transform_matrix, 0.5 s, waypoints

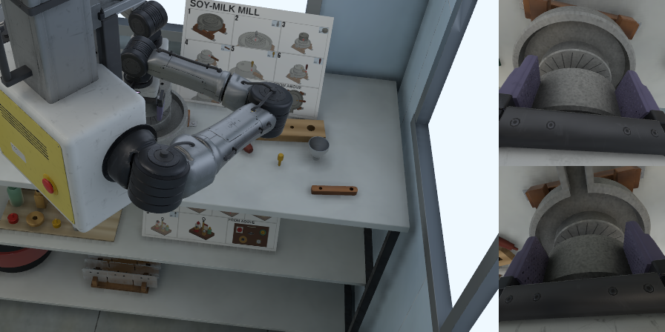R 273 119 990, -1 2 -100, -65 76 2, 94. L 381 211 992, 0 2 -100, 65 -76 -1, 94. Base. Camera -483 -873 2197, 51 42 -75, 70 -71 8
right matrix: -0.763 -0.646 -0.005 0.273 -0.646 0.763 0.016 0.119 -0.006 0.016 -1.000 0.990; gripper: 0.094
left matrix: 0.764 0.646 0.002 0.381 0.646 -0.763 0.020 0.211 0.015 -0.014 -1.000 0.992; gripper: 0.094
base: 0.000 0.000 0.000

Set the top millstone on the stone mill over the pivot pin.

right matrix: -0.763 -0.646 0.002 0.282 -0.646 0.763 0.000 0.130 -0.001 -0.001 -1.000 0.993; gripper: 0.090
left matrix: 0.769 0.639 -0.002 0.373 0.639 -0.769 0.000 0.207 -0.002 -0.002 -1.000 0.992; gripper: 0.090
